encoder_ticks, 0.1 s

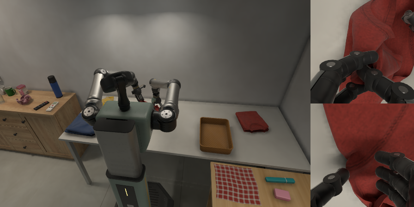R joints 98 6 -118 63 -68 20 61, 632 -57 51, 0 3 -100, 3 100 3, 35, tips 0 -27 145, 23 25 146, 0 26 146, -23 26 147. L joints 114 13 -136 74 -43 33 -163, 671 102 127, 8 -19 -98, -79 -61 6, 0, tips 0 1 143, 23 11 141, 0 -13 150, -23 7 141. Torso joints 676. Base. Camera -712 -354 1108, 79 18 -58, 18 -98 -7
3162,2117,711,2770,1277,2271,2740,35,0,-27,145,23,25,146,0,26,146,-23,26,147,3350,2200,503,2893,1559,2428,193,0,0,1,143,23,11,141,0,-13,150,-23,7,141,676,0,0,2048

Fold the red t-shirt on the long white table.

3135,2112,705,2756,1296,2253,2738,35,0,-27,145,23,25,146,0,26,146,-23,26,147,3350,2200,503,2893,1559,2428,193,0,0,-16,132,23,11,141,0,9,140,-23,8,141,676,0,0,2048
